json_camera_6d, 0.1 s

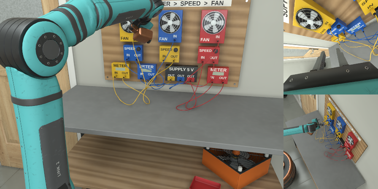R -41 -299 1098, -34 25 91, 74 67 10, 36. Camera 499, -2 -93 -37
{"arm": {"position": [-0.041, -0.299, 1.098], "rotation": [0.584, -0.700, 0.411, 0.736, 0.670, 0.095], "gripper": 0.036}}

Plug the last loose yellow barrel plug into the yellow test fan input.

{"done": true}
